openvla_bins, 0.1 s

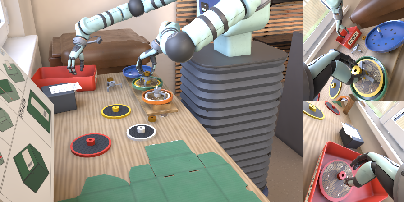R -336 -138 1397, 2 91 42, -49 38 -78, 36, tips 13 15 104, 20 63 105, 5 63 105. L -18 -121 1298, 2 90 43, 99 4 -13, 22, tips 13 -22 104, 20 -57 105, 4 -56 105. Base. Camera 529, -2 -91 -42

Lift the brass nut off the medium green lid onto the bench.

128 128 128 128 128 128 113 128 128 128 128 128 128 128 128 128 128 128 128 128 116 121 23 128 128 128 128 128 128 128 128 128 128 128 128
